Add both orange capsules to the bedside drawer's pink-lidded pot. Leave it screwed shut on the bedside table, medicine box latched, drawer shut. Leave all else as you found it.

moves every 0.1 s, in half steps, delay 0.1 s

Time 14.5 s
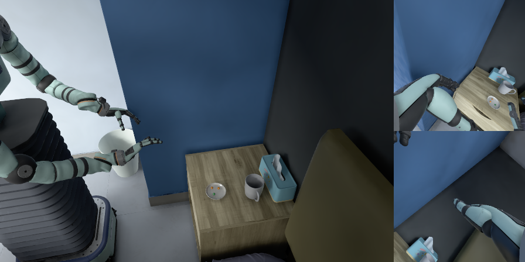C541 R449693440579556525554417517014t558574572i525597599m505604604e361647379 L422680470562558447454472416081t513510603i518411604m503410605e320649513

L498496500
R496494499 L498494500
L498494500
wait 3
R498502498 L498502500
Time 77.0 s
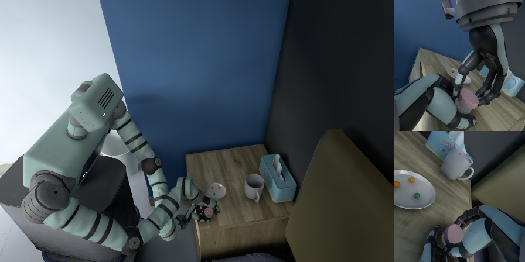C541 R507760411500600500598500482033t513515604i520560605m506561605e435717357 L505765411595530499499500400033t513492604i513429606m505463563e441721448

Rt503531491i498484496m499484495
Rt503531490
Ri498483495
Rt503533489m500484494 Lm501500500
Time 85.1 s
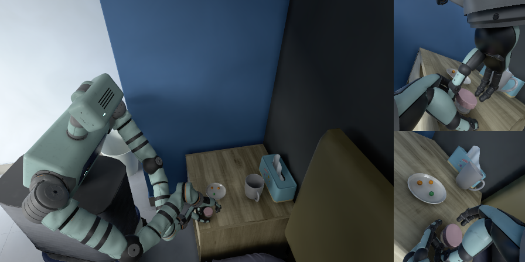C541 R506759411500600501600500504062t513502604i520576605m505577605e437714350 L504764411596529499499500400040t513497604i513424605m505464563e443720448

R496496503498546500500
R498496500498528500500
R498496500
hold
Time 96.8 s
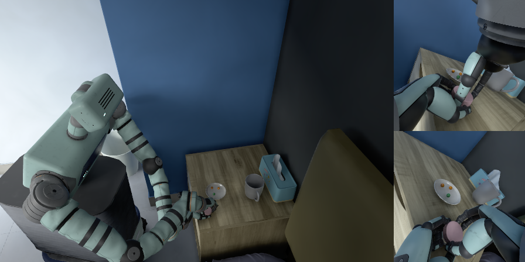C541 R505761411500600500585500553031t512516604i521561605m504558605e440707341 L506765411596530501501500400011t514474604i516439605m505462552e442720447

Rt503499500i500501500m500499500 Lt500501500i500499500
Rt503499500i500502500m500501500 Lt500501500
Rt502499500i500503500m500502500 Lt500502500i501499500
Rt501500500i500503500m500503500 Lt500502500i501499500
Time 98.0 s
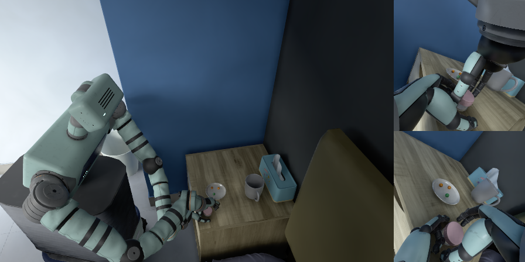C541 R505760412500600501587500550060t513502604i520576605m505575605e440707341 L505765411596529499499500400038t513495604i513425605m505463563e442720448

R495488505500546500500 L491496507
R497488505498558500500e495520535 L491496509m500499502
R498490502498562500500e496520545 L491496509
R498494502500564500500e493522553 Lm500500499
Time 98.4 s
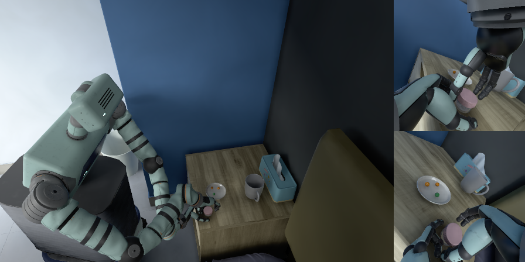C541 R505759412500600501598500518060t513503605i520576605m505575605e439711345 L504765412596529499499500400038t513495604i513427605m505463567e443721449

R498498502500562498500
R498498502498538498500 Lm501500497
hold
R498498500498502500500
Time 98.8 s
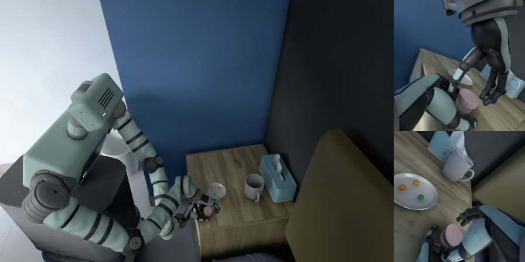C541 R505759412500600501599500483060t513503605i520576605m505575605e437715355 L504765412596529499499500400038t513495604i513427605m505463565e443721450

hold
Lm500501499
Rt500502500i500497500m500497501 Lt500497500i500503500m500501498
R500498500t500503500i500498500m500498500 L498496502t500494500i500507500m500501497
R502500500t501516499i499492500m500492499 L500496502t501485499i501515499
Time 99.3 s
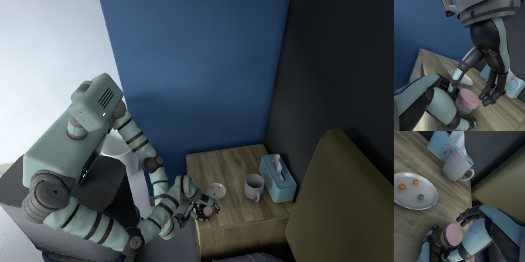C541 R505759412500600500598500482058t513504605i520575605m505574605e437715356 L504765412596530499499500400036t513494604i513428605m505463564e443721450

R502502502t500503500i500498500m501498500 Lt500499500i500500501m500500499
R500502502t500511500i500493500m500493500 Li500496500
R498500500t499495500i500501500m500502501 L498494502
hold
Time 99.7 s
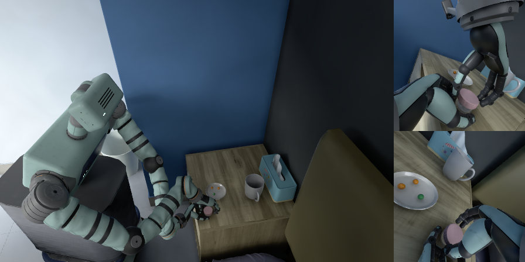C541 R506760412500600500598500482043t513513605i520569605m505568605e437715356 L504765413596530499499500400030t513490604i513431606m505463562e443721450

Ri500503500
Rt500503500i500497500m500496500 Lm500501500
Ri500495500
Rm500495500
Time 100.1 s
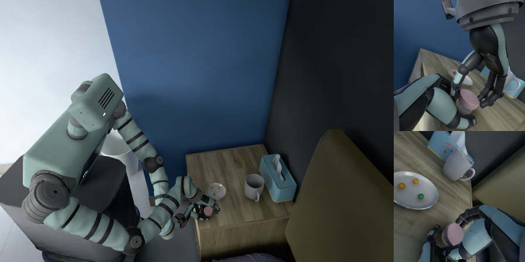C541 R505760412500600500598500482047t512510605i520569605m505569605e437715356 L504765413596529499499500400032t513492604i513430605m505463562e443721450

Rt500504500i500495500m500495500
Rt500504500i500495500m500495500
Rt500504500i500495500m500495500
Rt500499500i500498500m500499500 Lm500499500
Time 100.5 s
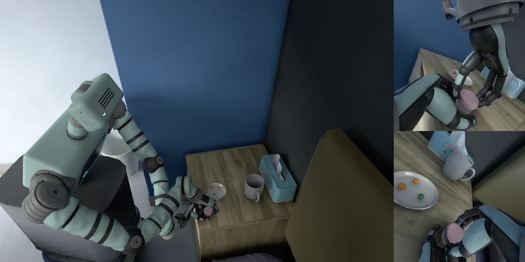C541 R505760412500600500598500482037t513514605i520564605m505563606e437715356 L504765413596529499499500400032t513492604i513430605m505464562e443721450

Rt501515497i499494499m500494498
Rt503530491i499487497m500487495
Rt504540483i498481494m500481492
Rt504538485
Rt504538484i498478493m499480492
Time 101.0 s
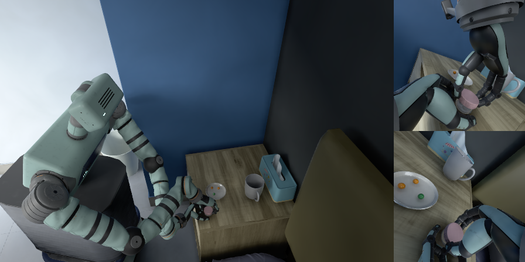C541 R505760412500600500598500482032t513517604i520563605m506562605e437715356 L504765413596529499499500400033t513492604i513430605m505463562e443721450

hold
hold
hold
R498500500 L500496502
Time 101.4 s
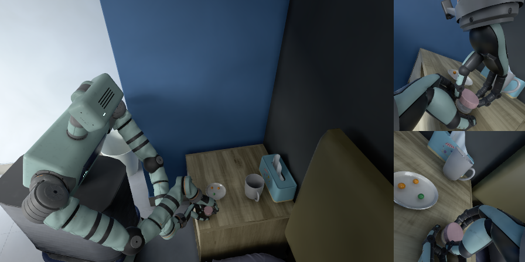C541 R505760412500600500598500482032t513517604i521562605m504561605e437715356 L504765413596529499499500400033t513492604i513430605m505463562e443721450

R498506500t503533488i497482496m500484495 L504496501
R498508500t502528490i497484496m501486495
R498510500t503532488i497482495m501484495 Lm500501500
Rt504536485i496480494m500482493
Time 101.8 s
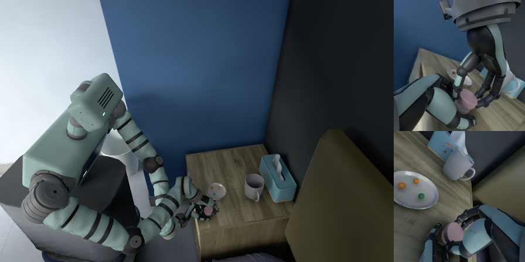C541 R505760412500600500598500482032t513517604i521562605m505561605e437715356 L505765413596529500499500400033t513492604i513430605m505463562e443720450

Rt505540483i496478494m499480493
Ri497479494
Lt500494500i500506500
hold
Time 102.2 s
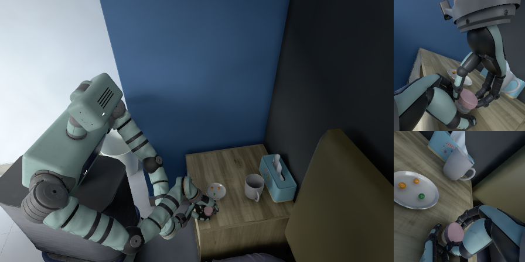C541 R506761413500600500598500482032t512517604i520562605m504561605e437715356 L505765413596529499499500400032t513492604i513430605m505464563e443721450

hold
Lt500496500i500505500m500499500
Lt500496500i500505500
hold
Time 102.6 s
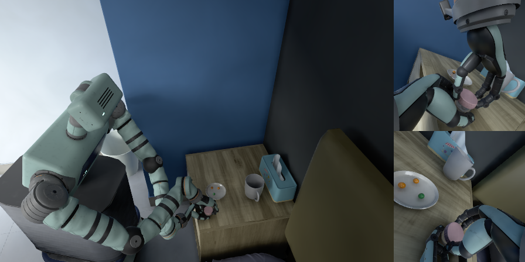C541 R506761412500600500598500482032t512517604i521562605m504560605e437715356 L505765413596529499499500400023t513486604i513437605m505464562e443721450

Lt500496500i500499500
Lt500496500i500499500
hold
Lt500501500i500501500
Lt501486497i502516497m500500499
Lt503471490i504530490m500500497
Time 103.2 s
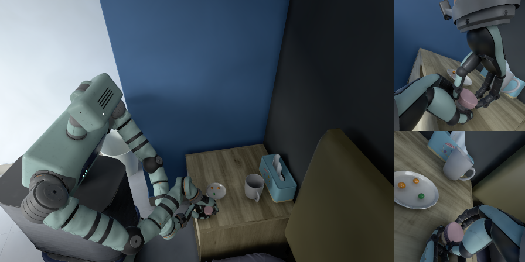C541 R506761412500600500598500482032t512517604i521562605m504560605e437715356 L505765413596529499499500400018t513481604i513438605m505463562e443721450

Lt504462482i506538482
Lm500500497
Lt504462481i505538481m500500497
Ri496478493
Lm500500497
